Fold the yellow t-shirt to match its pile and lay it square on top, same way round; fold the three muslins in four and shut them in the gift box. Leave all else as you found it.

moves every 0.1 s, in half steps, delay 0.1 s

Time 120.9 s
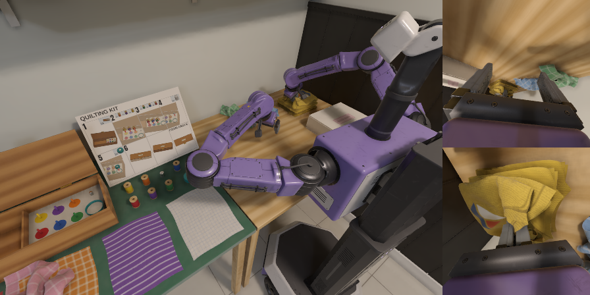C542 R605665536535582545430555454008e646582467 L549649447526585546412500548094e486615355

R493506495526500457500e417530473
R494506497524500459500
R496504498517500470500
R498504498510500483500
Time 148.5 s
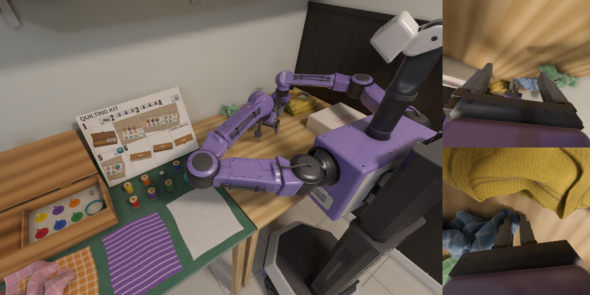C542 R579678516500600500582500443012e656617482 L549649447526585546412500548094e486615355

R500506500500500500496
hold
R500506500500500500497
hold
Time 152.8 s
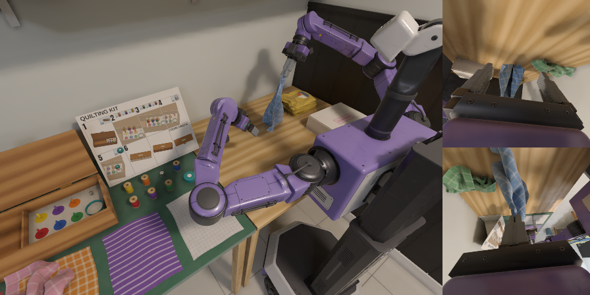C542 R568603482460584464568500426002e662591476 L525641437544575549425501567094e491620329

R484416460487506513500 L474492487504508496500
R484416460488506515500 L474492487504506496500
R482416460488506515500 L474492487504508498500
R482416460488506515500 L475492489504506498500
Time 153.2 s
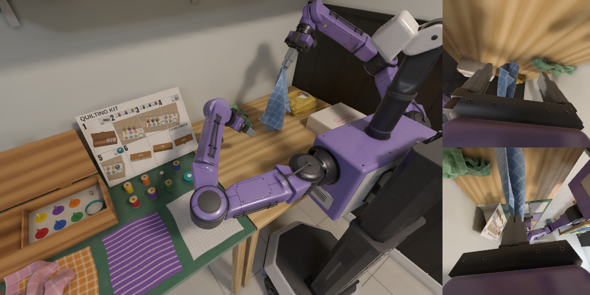C542 R566589476453579460565500424002e661587474 L521640435548573549428501570094e492620327

R482416460487506513500 L475492489504508498500
R484420462489506513500e486478483 L477492488504506498500
R489440471 L483494492
R494466483495504507500
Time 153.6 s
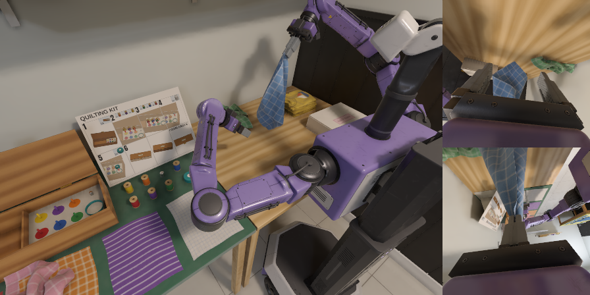C542 R563577470446572457563500422002e659583471 L517639433551571548431500572094e492621325

R497486494
hold
hold
hold
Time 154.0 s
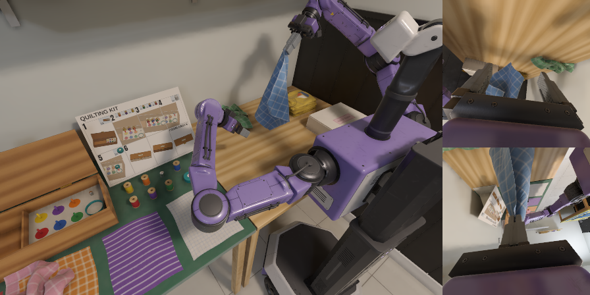C542 R562574468444570456562500421002e659582470 L517639433551571548431500573094e492621325

hold
hold
hold
hold
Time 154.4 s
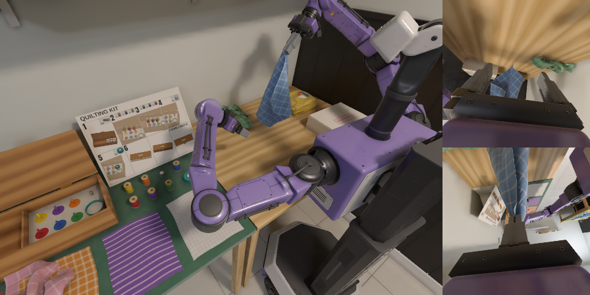C542 R562574468444570456562500421002e659582470 L517639433551571548431500573094e492621325

hold
hold
hold
hold
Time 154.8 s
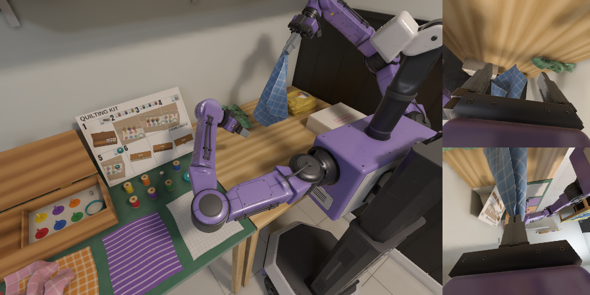C542 R562574468444570456562500421002e659582470 L517639433551571548431500573094e492621325

hold
hold
hold
hold
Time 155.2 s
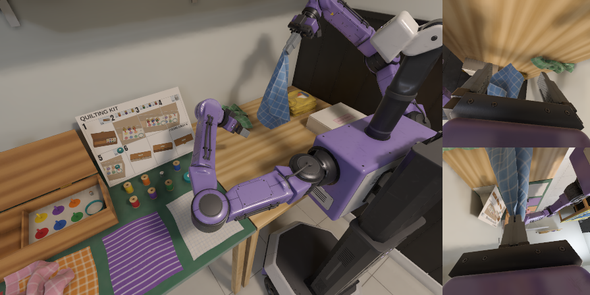C542 R562574468444570456562500421002e659582470 L517639433551571548431500573094e492621325

hold
hold
hold
hold
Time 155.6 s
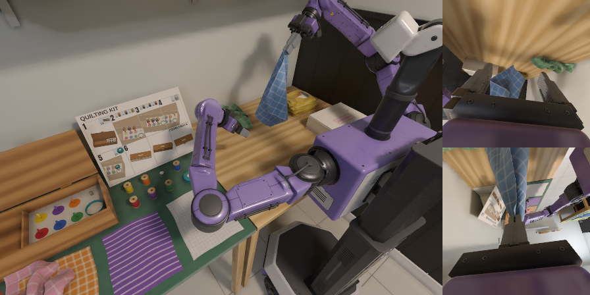C542 R562574468444570456562500421002e659582470 L517639433551571548431500573094e492621325

hold
hold
hold
hold
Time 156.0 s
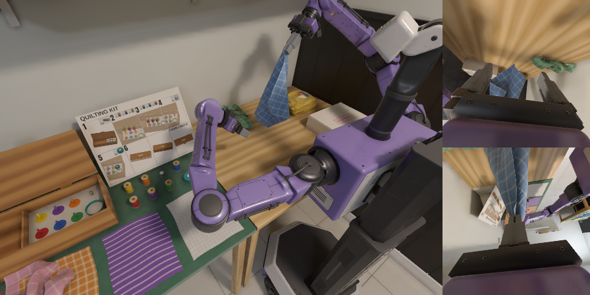C542 R562574468444570456562500421002e659582470 L517639433551571548431500573094e492621325

hold
hold
hold
hold
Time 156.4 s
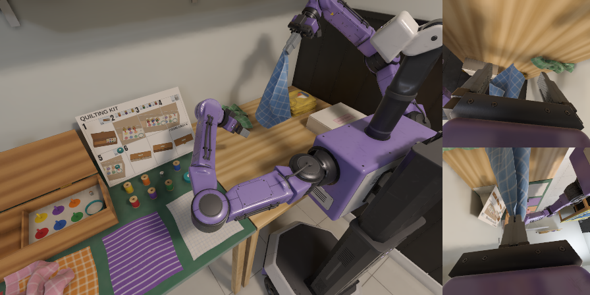C542 R562574468444570456562500421002e659582470 L517639433551571548431500573094e492621325

hold
hold
hold
hold
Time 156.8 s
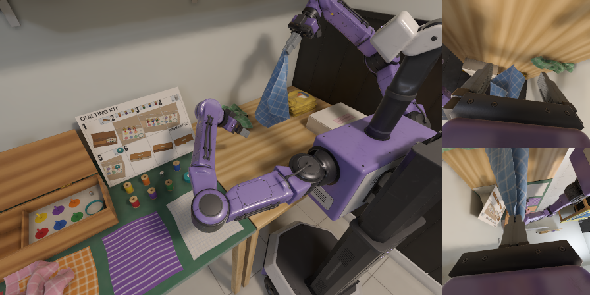C542 R562574468444570456562500421002e659582470 L517639433551571548431500573094e492621325

hold
hold
hold
hold
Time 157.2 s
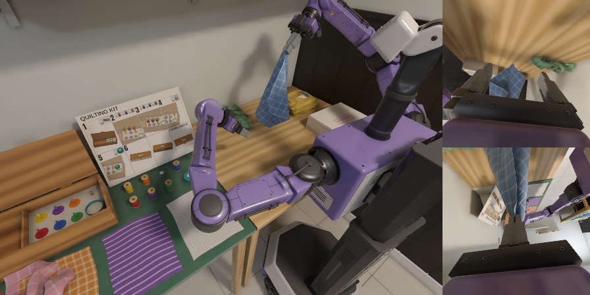C542 R562574468444570456562500421002e659582470 L517639433551571548431500573094e492621325

hold
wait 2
B497500501
B488500505
B473500512
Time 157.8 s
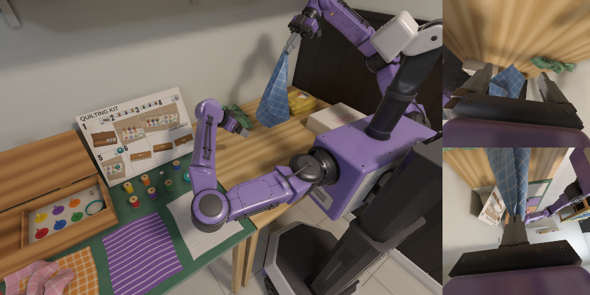C542 R562574468444570456562500421002e659582470 L517639433551571548431500573094e493621325

L501498494502500500500 B457499520
R505494487502500500500 B445499527
L501496490 B441498528
R502498496 L502498496 B443498526
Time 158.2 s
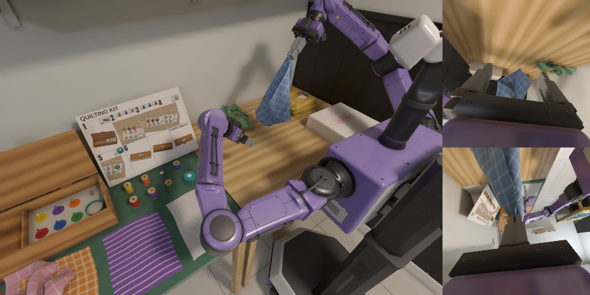C542 R565574453446570454565500424002e661582458 L521639415549571551428500570094e502621306

B450499522
B463499514
L501500506 B479500508
L499502506
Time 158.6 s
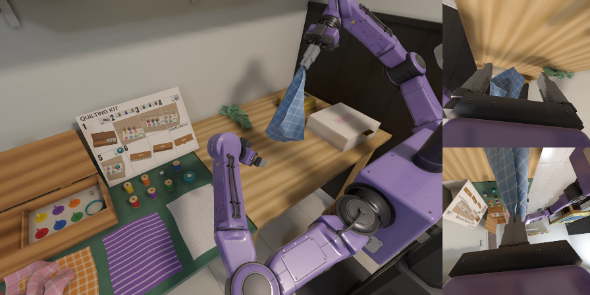C542 R569573430449571451570500428002e665582443 L528638389546571554424499565094e515621280

hold
hold
hold
hold
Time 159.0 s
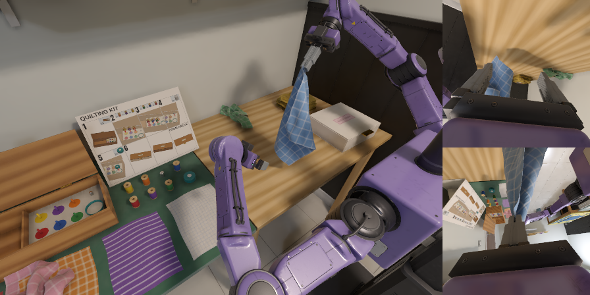C542 R569574429450571450570500429002e665582441 L528639388545571554423500564094e517621278

hold
hold
hold
hold
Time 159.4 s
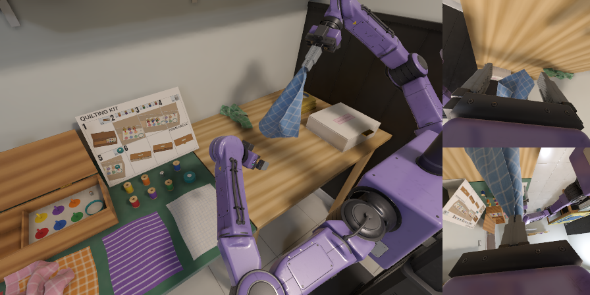C542 R569574429450571450570500429002e665582441 L528639388546571554424500564094e517621278

hold
hold
hold
hold
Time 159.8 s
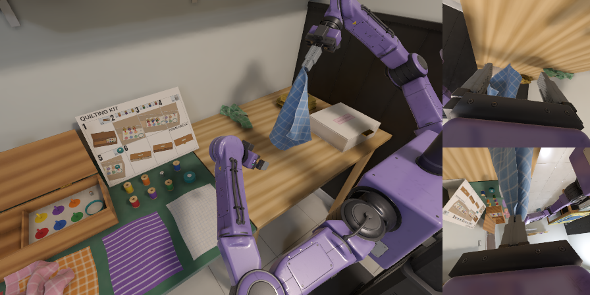C542 R569574429450571450570500429002e665582441 L528639388546571554424500565094e517621278

hold
hold
hold
hold
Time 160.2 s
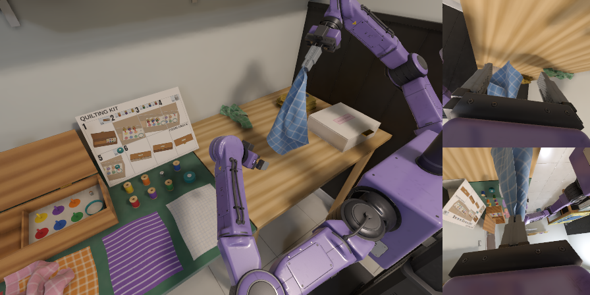C542 R569574429450571450570500429002e665582441 L528639388546571554424500565094e517621278

hold
hold
hold
hold
